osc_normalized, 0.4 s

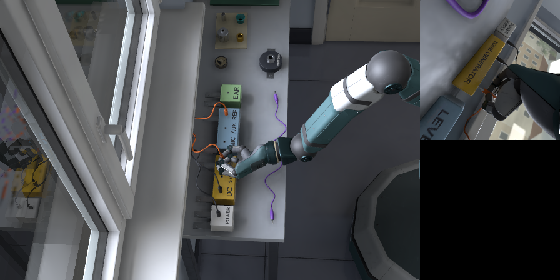R 694 174 72, 93 -32 -19, 33 94 2, 0, tips 17 36 105, 19 54 108, 6 45 63. Camera 400 1032 1766, 17 -46 -87, -97 -22 -7

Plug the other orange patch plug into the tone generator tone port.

[0.007, 0.003, -0.029, 0.000, 0.000, 0.000, 1.00, 0.000, 0.000, 0.000, 0.000, 0.000, 0.000, 0.000, 0.000, 0.000]
